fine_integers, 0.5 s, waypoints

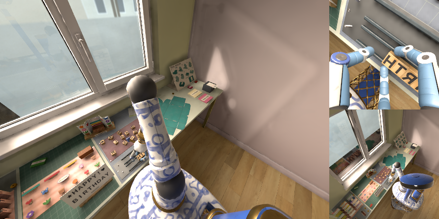R 339 -2 796, 0 43 -90, -1 -90 -43, 43, tips 0 -29 147, 26 15 146, -25 15 146. Base. Head -46 44. Camera -3 92 1537, 50 -52 -69, -72 -69 0
33914,-246,79618,-26932,172,24,4272,0,-2943,14657,2573,1472,14614,-2504,1465,14637,0,0,0,-8026,7671

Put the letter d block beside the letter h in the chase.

35003,-756,82000,-26851,-791,255,4320,0,-2953,14655,2499,1521,14575,-2510,1444,14642,-2,-3,1,-8022,7672
